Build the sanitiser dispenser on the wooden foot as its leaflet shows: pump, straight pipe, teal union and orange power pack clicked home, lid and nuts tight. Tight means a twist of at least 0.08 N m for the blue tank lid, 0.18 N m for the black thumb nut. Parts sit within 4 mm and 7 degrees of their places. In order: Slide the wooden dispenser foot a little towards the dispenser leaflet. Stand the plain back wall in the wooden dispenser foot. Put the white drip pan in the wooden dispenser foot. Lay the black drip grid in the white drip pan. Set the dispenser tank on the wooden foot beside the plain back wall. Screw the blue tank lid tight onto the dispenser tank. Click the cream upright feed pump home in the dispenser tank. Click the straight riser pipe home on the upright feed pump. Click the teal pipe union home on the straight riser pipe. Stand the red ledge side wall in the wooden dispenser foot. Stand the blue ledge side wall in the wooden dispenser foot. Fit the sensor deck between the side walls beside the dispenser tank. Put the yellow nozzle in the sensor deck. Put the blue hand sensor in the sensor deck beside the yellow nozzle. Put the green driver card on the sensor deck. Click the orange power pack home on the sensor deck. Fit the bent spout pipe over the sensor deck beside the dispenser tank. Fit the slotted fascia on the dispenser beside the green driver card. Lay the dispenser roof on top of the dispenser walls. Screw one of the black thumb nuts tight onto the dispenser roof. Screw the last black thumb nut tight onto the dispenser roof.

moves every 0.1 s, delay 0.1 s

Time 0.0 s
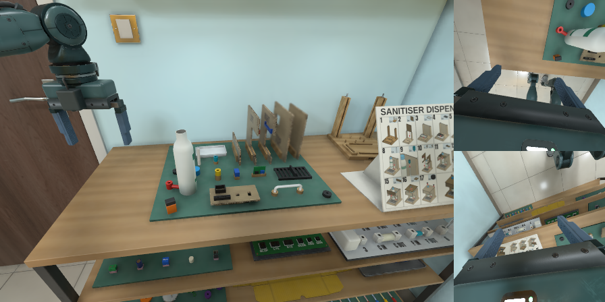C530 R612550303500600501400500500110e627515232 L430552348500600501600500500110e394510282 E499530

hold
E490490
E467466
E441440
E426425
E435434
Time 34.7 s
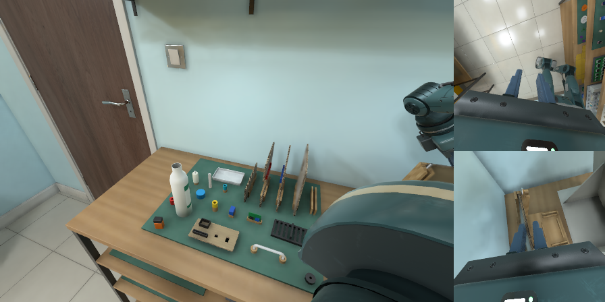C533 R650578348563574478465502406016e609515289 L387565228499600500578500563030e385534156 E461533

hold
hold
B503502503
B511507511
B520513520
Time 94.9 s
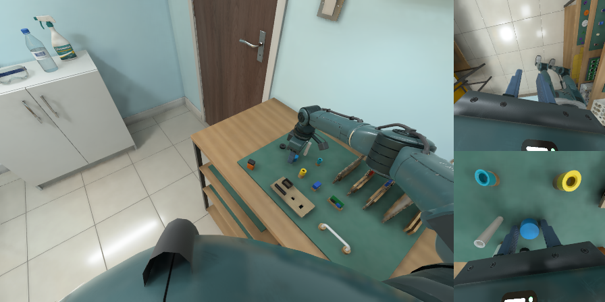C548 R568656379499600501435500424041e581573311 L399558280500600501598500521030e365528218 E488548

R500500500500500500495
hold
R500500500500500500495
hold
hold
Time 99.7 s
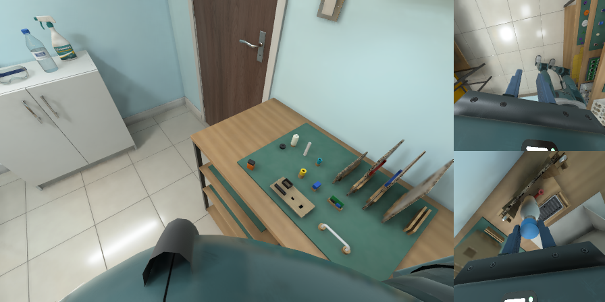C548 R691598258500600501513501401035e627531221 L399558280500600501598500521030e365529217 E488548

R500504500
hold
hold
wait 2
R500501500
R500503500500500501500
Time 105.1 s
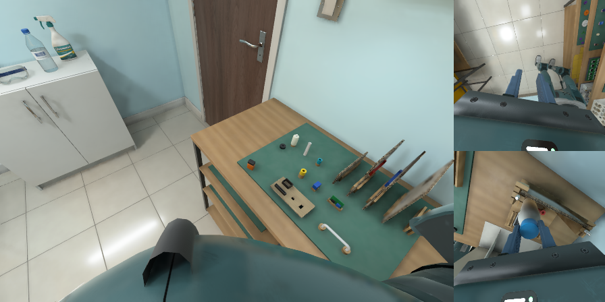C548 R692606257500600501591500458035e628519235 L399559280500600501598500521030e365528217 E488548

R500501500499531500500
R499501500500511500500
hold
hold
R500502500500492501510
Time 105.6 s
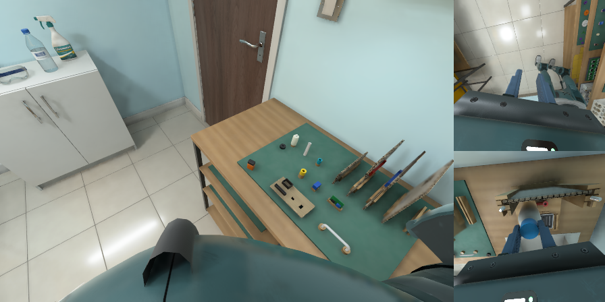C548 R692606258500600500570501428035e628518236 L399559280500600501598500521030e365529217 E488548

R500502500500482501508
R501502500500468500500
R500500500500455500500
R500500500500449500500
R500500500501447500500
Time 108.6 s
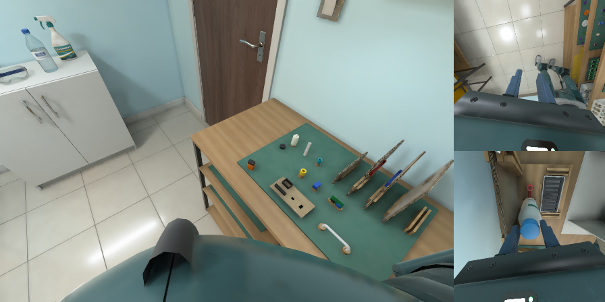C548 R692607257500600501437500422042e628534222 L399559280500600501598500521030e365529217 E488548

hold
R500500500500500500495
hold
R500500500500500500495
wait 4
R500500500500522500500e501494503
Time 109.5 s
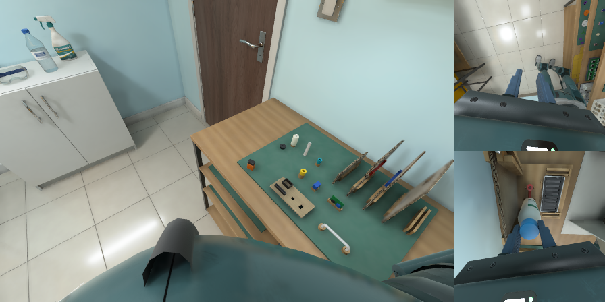C548 R692607257500600501437500422035e628534222 L399559280500600501598500521030e365529217 E488548

R500500500500544500500
R500500500500552500500
R500500500500553500500
R500500500500553500500
R500500500500554500500
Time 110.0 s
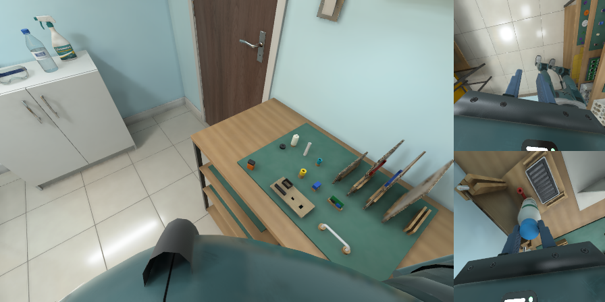C548 R692607258500600501400500492035e628531223 L399559280500600501598500521030e365529217 E488548

R500500500500553501500
R500500499500553501500
R500500500500553500500
R500500500499553500500
R500500500500553500500e501492506
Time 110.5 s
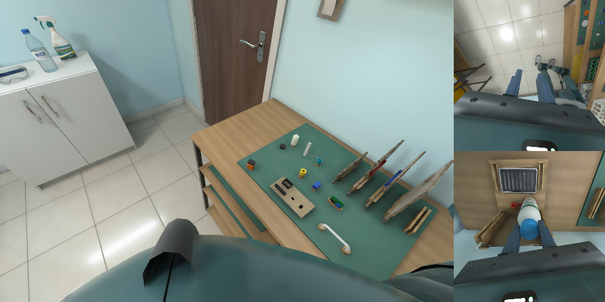C548 R692607257500600501438499579035e628529225 L399559280500600501598500521030e365529217 E488548

R500499500500553500500
R499499500500553500500
R500500500500553500500
R500500499500553500500
R500500499500553500500
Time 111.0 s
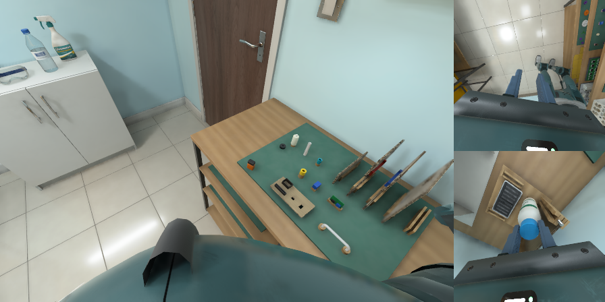C548 R692607258500600501531499595035e628525228 L399558280500600501598500521030e365528217 E488548

R500500500500553500500
R500500500500551500500e500491509
R500500500500541500500
R500499500499531500500
R500499500499527500500
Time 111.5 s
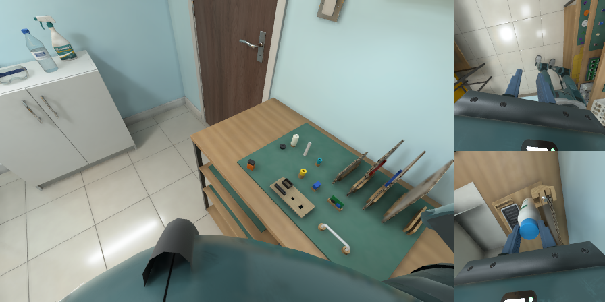C548 R692607258500600500594500533035e628522231 L399558280500600501598500521030e365528217 E488548

R500500499500493500500
hold
hold
hold
hold
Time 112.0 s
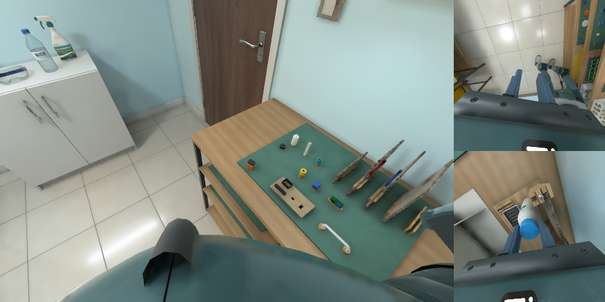C548 R692607257500600500592500538035e628522231 L399558280500600501598500521030e365528217 E488548

R500500500500506500500
R500500500500511500500
R500500500500514500500
R500500500500514500500
R500500500500509500500
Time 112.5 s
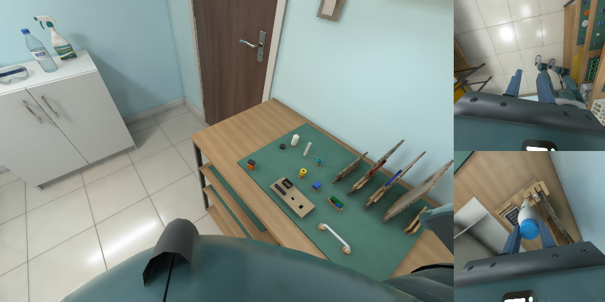C548 R692607257500600501598500521035e628522231 L399558280500600501598500521030e365528217 E488548

hold
hold
R500500500500502500510
hold
R500500500500501500500
hold
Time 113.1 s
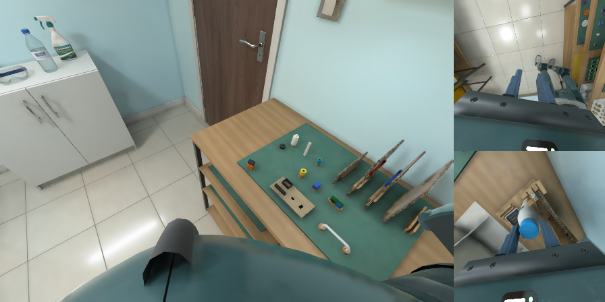C548 R692607257500600501598500518045e628521232 L399558280500600501598500521030e365528217 E488548

R500498500
R500487500
R498476501
R489471509501499500500
R478473519502498501495
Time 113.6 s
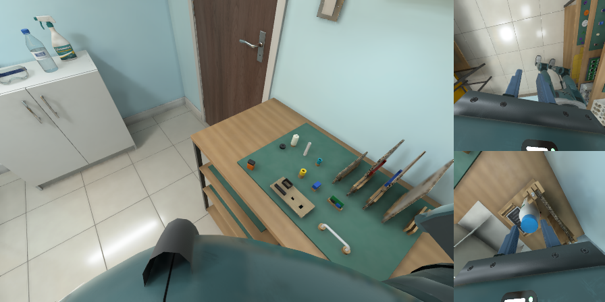C548 R690598259500600501598500519045e626516229 L399558280500600501598500521030e365528218 E488548

R467485528503498502500
R461498534503497502495
R458504537504496502500e493484501
R458505537504497502500e495487503
R458505537504497502500
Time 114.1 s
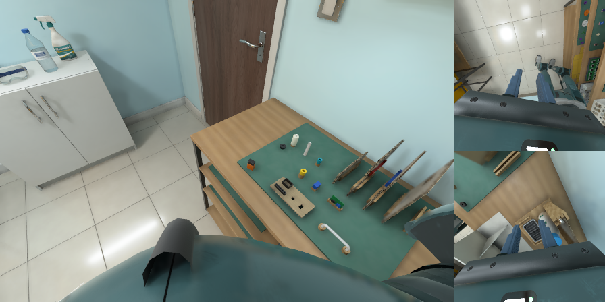C548 R667596279497600507597501525038e622506228 L399558280500600501598500521030e365529217 E488548

R458505537504497502500
R458505536504497502500
R458504536504497502500
R458504537504496502500
R459504537504496502500
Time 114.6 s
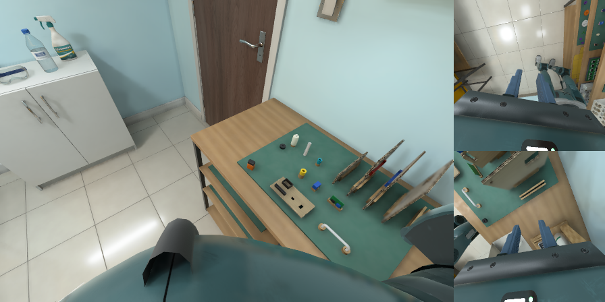C548 R647598297494599513595502531038e622504233 L399559280500600501598500521030e365528218 E488548

R460504537504497502500
R460505538504497502500
R461505539504497501500
R462506540504497502500
R463506542504497502500
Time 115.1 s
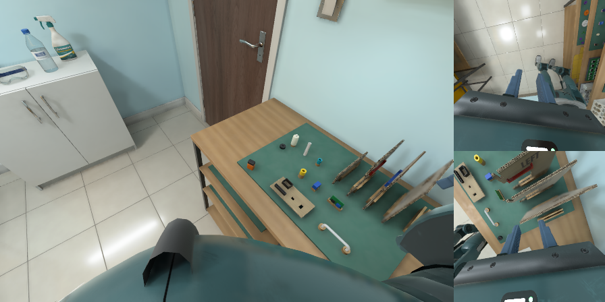C548 R626600318490598520593502536038e624507244 L399559280500600501598500521030e365528217 E488548

R465506543504496502500
R466506543504496502500
R467506544505497502500
R467506545505497502500
R468507546504496501500
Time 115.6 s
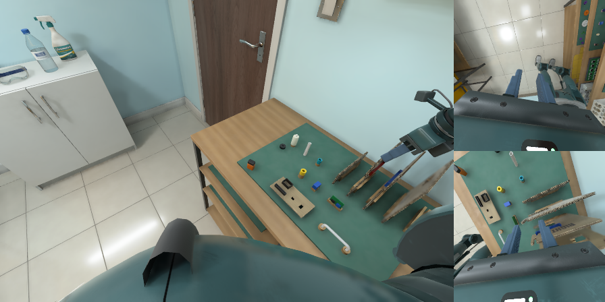C548 R607603341485595526590503542038e629522259 L399559280500600501598500521030e365529217 E488548

R469507546504496501500
R471507546505497502500
R471507548505497502500
R470507549504496502500
R470507548504496501500
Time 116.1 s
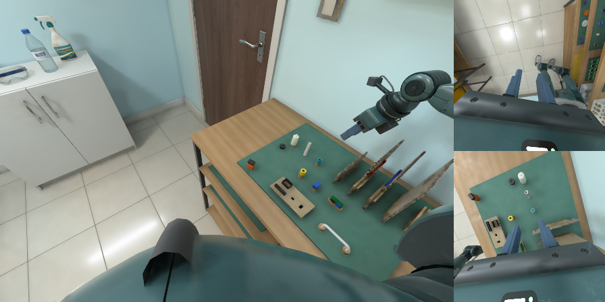C548 R591607367480593532587503548038e622559277 L399558280500600501598500521030e365529217 E488548

R470508547505496501500
R470511546505497501500e466521538
R472516545505497501500e465515536
R475525540504497501500
R479534534504497501500
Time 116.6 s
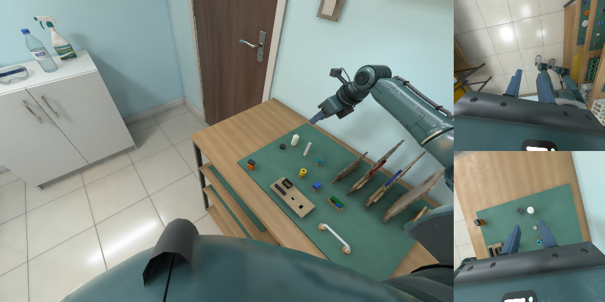C548 R577615391475590536585501553038e603571297 L399558280500600501598500521030e365528217 E488548

R485542525503498501500
R492545516502499500500
R497535508502499500500
R499521503
R501511501
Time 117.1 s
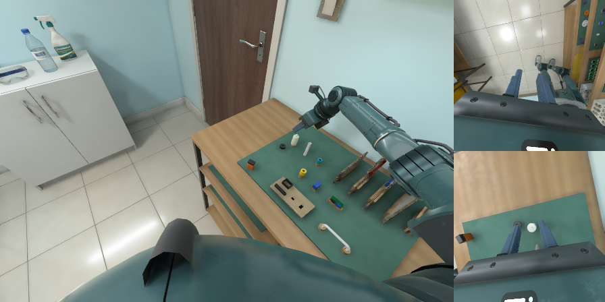C548 R572635399473588538583501556038e591577303 L399558280500600501598500521030e365528217 E488548

R501506500
R500504500
R500502500
hold
hold
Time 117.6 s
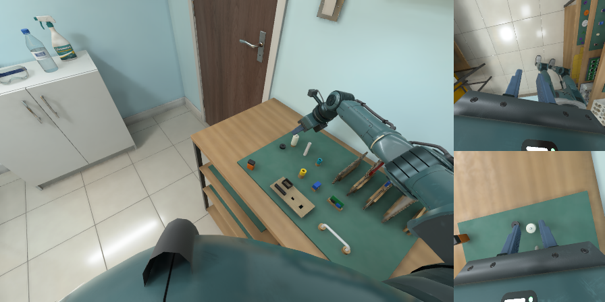C548 R572636399473588539583501556038e590577303 L399559280500600501598500521030e365528217 E488548

hold
R500508500500500499496
R500516499501499499500
R499521499
R500522500
R500521500
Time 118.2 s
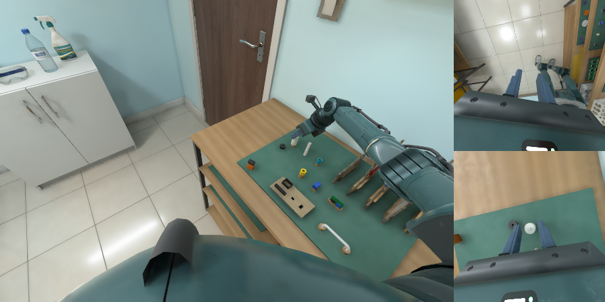C548 R572644399474588539583500556034e587580304 L399558280500600501598500521030e365528217 E488548

R500517500
R500510500
hold
hold
R500500500500500500466
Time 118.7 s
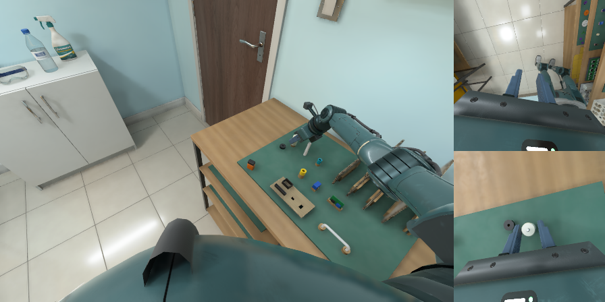C548 R572649399474588539583499556034e584581305 L399558280500600501598500521030e365528217 E488548

hold
hold
hold
hold
hold
R499487500
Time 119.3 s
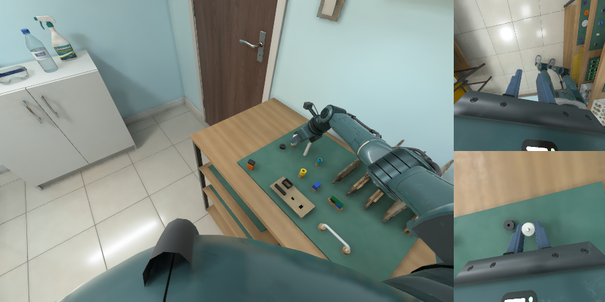C548 R572649399474588539583499556022e584581305 L399558280500600501598500521030e365528217 E488548

R498474499
R495460497e524490494
R492453495
R488448494
R486449493
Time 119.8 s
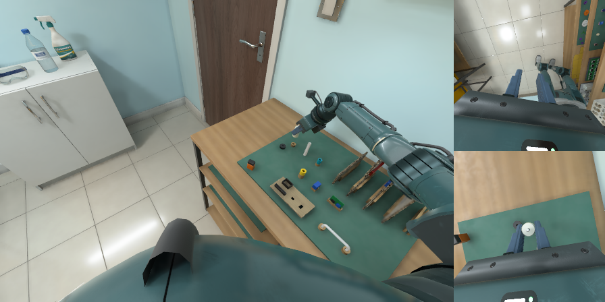C548 R569631397474588540583499556022e595576301 L399559280500600501598500521030e365529217 E488548

R484451492
R481451491
R478452490
R477455489
R480463491
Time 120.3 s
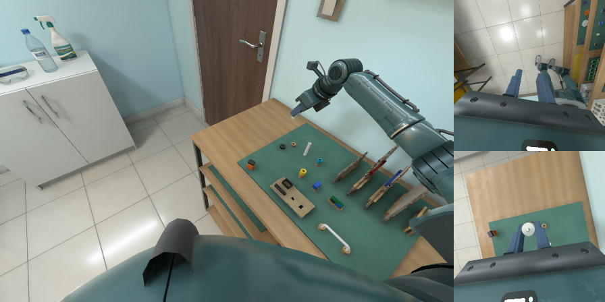C548 R558602392474588540583499556022e599570302 L399559280500600501598500521030e365529217 E488548

R485473493e490504506
R492486497e488509504
R497497499
hold
hold
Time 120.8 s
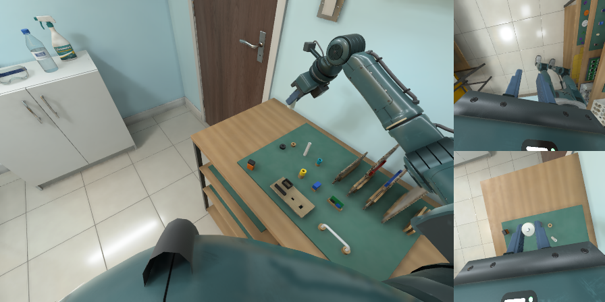C548 R554595390474588539583499556022e596572303 L399559280500600501598500521030e365529217 E488548

B500500499
B499499492
B497497479
B494496464
B492494451
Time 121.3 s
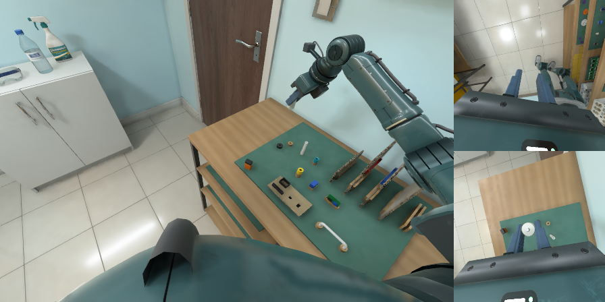C548 R554595390474588539583499556022e598572301 L399559280500600501598500521030e366529219 E488548

B490493440
B489492432
B488492428
B488492428
B489493430
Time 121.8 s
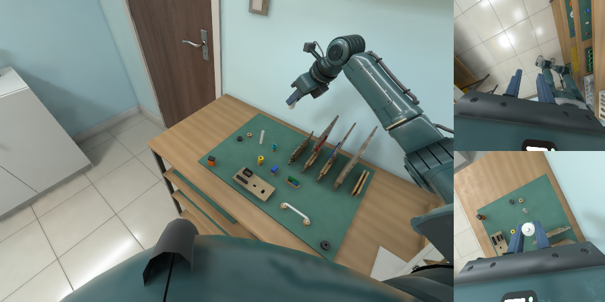C548 R554595390474588539583499556022e596572303 L399559280500600501598500521030e365528217 E488548

B490493437
B492494447
B494495458
B496497471
B498499487
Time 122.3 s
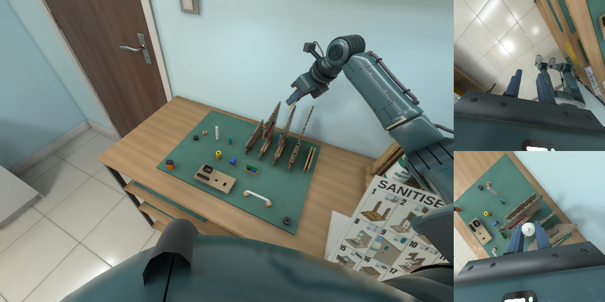C548 R554595390474588539583500556022e596572302 L399559280499600501598500521030e365529218 E488548

hold
hold
hold
R501500500499500500500
hold
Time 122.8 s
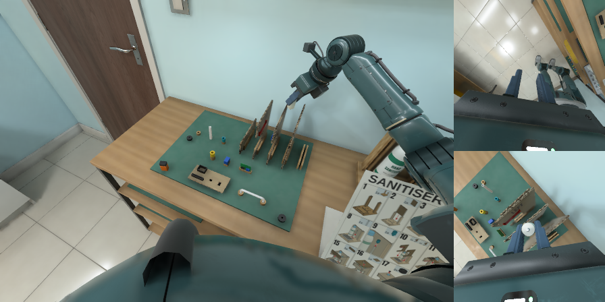C548 R554595390474588539583500556022e595572303 L399559280500600501598500521030e365529217 E488548

hold
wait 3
R501500500
R503499500
R509498499e507496497
R515498497e513492495
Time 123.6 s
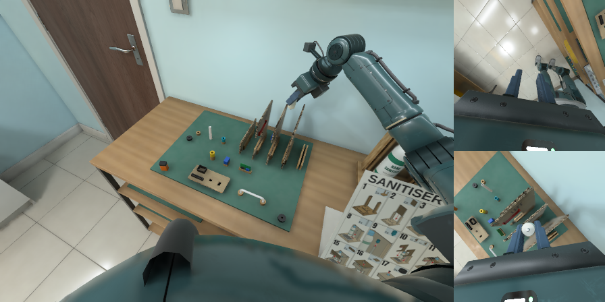C548 R555595390474589538583500556022e597571303 L399559280500600501598500521030e365529217 E488548

R520497496e517489492
R526495495500501500500e521486489
R531495493e524483486
R535495490500501500500e527481482
R540495486500502500500e529479478
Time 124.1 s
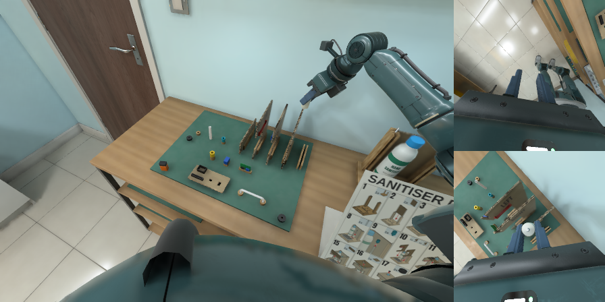C548 R570592386475588539583500555022e609563296 L399559280500600501598500521030e365529217 E488548

R542495483500503500500e529477474
R545495480500504500500e529473471
R547495477500504500500e528470467
R547495474500505501500e525470464
R548494471500507500500e522470461
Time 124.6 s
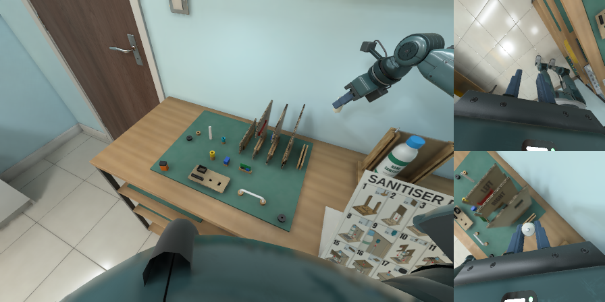C548 R592590376477588541587499550022e624548279 L399559280500600501598500521030e365529217 E488548

R547495468500508500500
R546495465500508500500
R545493463500509500500e511470459
R542493463499510500500e506474459
R539493463500511500500e503478461
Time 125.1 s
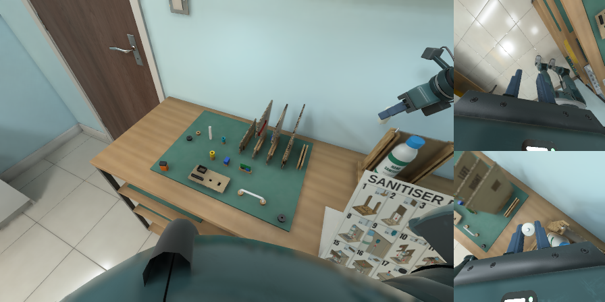C548 R617586358484588545593499536022e631532257 L399559280500600501598500521030e365529217 E488548

R536494463500511500500
R530494466500510500500
R527494468499510500500
R522495473499509500500
R517496478500507500500
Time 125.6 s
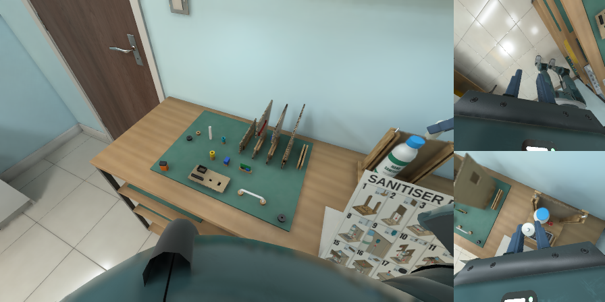C548 R635583338493588547599500515022e629522239 L399559280500600501598500521030e365529217 E488548

R512497483500505500500
R507497489500504500500
R503499495
R501500499
hold
